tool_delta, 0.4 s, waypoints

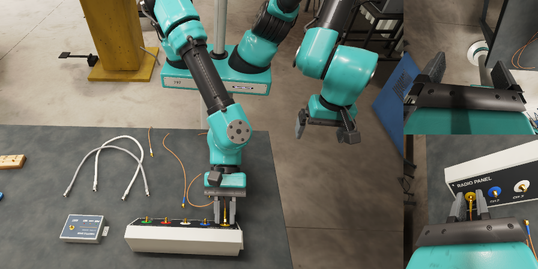R 47 567 255, -3 58 -81, -99 7 9, 22. L 299 484 444, 0 100 0, -99 0 14, 94. Camera 633, -1 74 67, 100 1 0

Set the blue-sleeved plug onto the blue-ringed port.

R518502482500501500500
